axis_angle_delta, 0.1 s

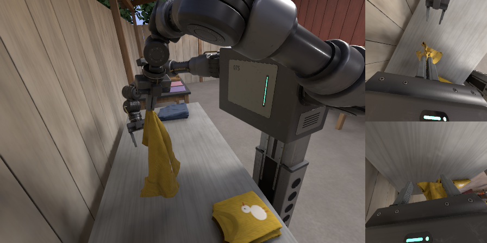R 490 -360 181, -2 56 -83, -100 -4 0, 71. L 458 -136 456, 16 -35 -92, -99 -6 -15, 4. Base. Camera 570 452 680, -33 -83 -45, -91 41 -9

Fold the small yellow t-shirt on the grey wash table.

right position: 0.0 0.0 -0.1
left position: 0.1 -0.1 0.0; rotation: -0.06 0.90 -0.42 0.1; gripper: 0.6
